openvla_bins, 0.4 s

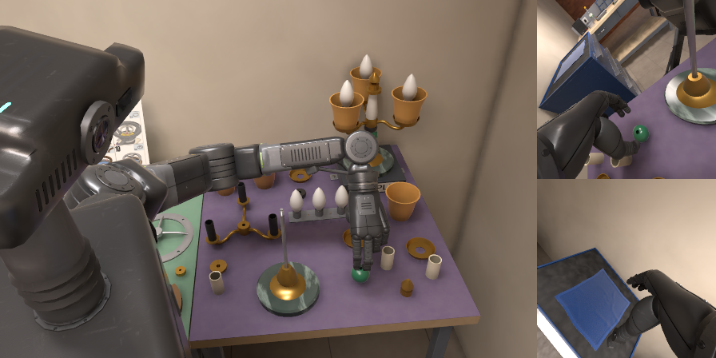R 331 281 90, 8 78 63, 93 -29 24, 96, tips 15 -12 123, 21 106 124, 4 106 125, -13 107 122, -28 104 102. L 190 155 938, 8 78 62, -3 -62 78, 54, tips 15 -13 124, 24 -82 126, 6 -82 125, -10 -40 66, -21 -39 59. Base. Camera 811, -8 -78 -62

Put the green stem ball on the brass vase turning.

129 128 128 128 128 128 255 128 128 128 128 128 128 128 128 128 128 128 128 128 128 128 133 137 136 128 128 129 150 128 128 128 128 128 128 128 128 128 128 128 128 128 128 128 128 128 128
